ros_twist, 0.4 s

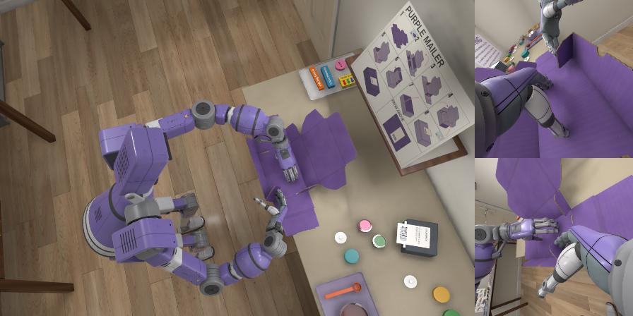R 523 -107 92, -28 95 -12, 79 16 -59, 96, tips 15 -12 123, 21 105 124, 5 106 125, -13 107 121. L 630 8 15, 1 -3 -100, -7 100 -3, 96, tips 15 10 122, 21 -106 124, 4 -107 125, -13 -107 122. Base. Camera 520 -507 1599, -4 37 -93, 95 -28 -15

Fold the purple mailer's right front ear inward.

right_twist: {linear: {x: -0.045, y: 0.019, z: -0.042}, angular: {x: 0.08, y: -0.45, z: 0.74}}
right_gripper: {position: 0.096}
right_thumb: {thumb_x: 0.000, thumb_y: 0.000, thumb_z: 0.000}
right_index: {index_x: 0.000, index_y: 0.000, index_z: 0.000}
right_middle: {middle_x: 0.000, middle_y: 0.000, middle_z: 0.000}
right_ring: {ring_x: 0.000, ring_y: 0.000, ring_z: 0.000}
left_twist: {linear: {x: 0.000, y: 0.000, z: 0.000}, angular: {x: 0.00, y: 0.00, z: 0.00}}
left_gripper: {position: 0.086}
left_thumb: {thumb_x: 0.000, thumb_y: 0.000, thumb_z: 0.000}
left_index: {index_x: 0.000, index_y: 0.000, index_z: 0.000}
left_middle: {middle_x: 0.000, middle_y: 0.000, middle_z: 0.000}
left_ring: {ring_x: 0.000, ring_y: 0.000, ring_z: 0.000}
cmd_vel: {linear: {x: 0.000, y: 0.000}, angular: {z: 0.000}}
